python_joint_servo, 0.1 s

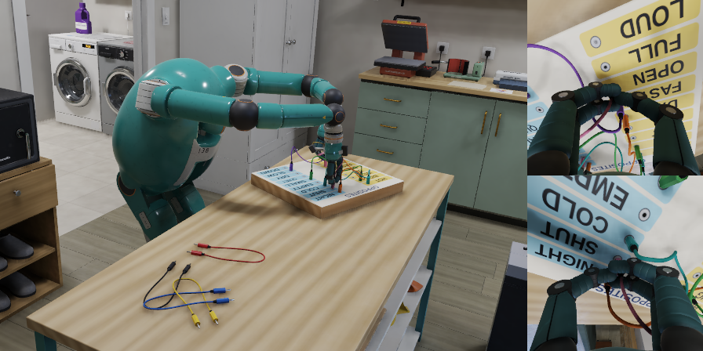R joints 113 24 -76 56 88 -83 -44, 616 32 67, 9 4 -100, -17 99 2, 0, tips 0 -6 127, 12 0 127, -12 -1 126. L joints 89 69 -57 105 87 -94 -77, 504 233 70, 0 1 -100, 67 74 0, 0, tips 0 8 130, 12 -1 129, -12 -1 129. Torso joints 395. Base. Camera 1203 -1532 705, -45 82 -35, 87 50 6
right.servo_j([1.977, 0.424, -1.330, 0.972, 1.531, -1.456, -0.765])
right.gripper.move(0.000)
right.move_thumb(0.000, -0.006, 0.127)
right.move_index(0.012, 0.000, 0.127)
right.move_middle(-0.012, -0.001, 0.126)
left.servo_j([1.556, 1.202, -0.996, 1.827, 1.524, -1.636, -1.339])
left.gripper.move(0.000)
left.move_thumb(0.000, 0.008, 0.130)
left.move_index(0.012, -0.001, 0.129)
left.move_middle(-0.012, -0.001, 0.129)
torso.move(0.395)
base.move(0.000, 0.000, 0.000)

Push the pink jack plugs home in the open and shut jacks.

right.servo_j([1.977, 0.397, -1.373, 0.931, 1.558, -1.432, -0.781])
right.move_thumb(0.000, 0.000, 0.125)
right.move_index(0.012, -0.001, 0.128)
right.move_middle(-0.012, -0.001, 0.128)
left.servo_j([1.557, 1.199, -0.997, 1.821, 1.526, -1.637, -1.343])
left.move_thumb(0.000, 0.001, 0.125)
left.move_index(0.012, 0.001, 0.127)
left.move_middle(-0.012, 0.001, 0.128)
